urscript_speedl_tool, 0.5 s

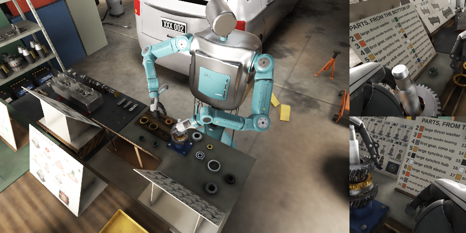R -118 974 891, 47 85 -24, -47 0 -88, 32, tips 15 14 124, 15 79 125, 6 43 74. L -8 935 757, -19 89 41, 91 0 42, 81, tips 15 0 125, 23 -97 127, 6 -95 125. Base. Camera 1105, -3 74 68, 100 4 0

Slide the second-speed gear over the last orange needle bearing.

speedl(in_tool([0.000, 0.000, 0.000, 0.00, 0.00, 0.00]), a=5) # right
rq_move(170) # right
set_thumb([0.000, 0.000, 0.000]) # right
set_index([0.000, 0.000, 0.000]) # right
set_middle([0.000, 0.000, 0.000]) # right
speedl(in_tool([-0.022, 0.000, 0.043, 0.00, 0.00, 0.00]), a=5) # left
rq_move(80) # left
set_thumb([0.000, 0.000, 0.000]) # left
set_index([0.000, 0.000, 0.000]) # left
set_middle([0.000, 0.000, 0.000]) # left
set_base([0.000, 0.000, 0.000])
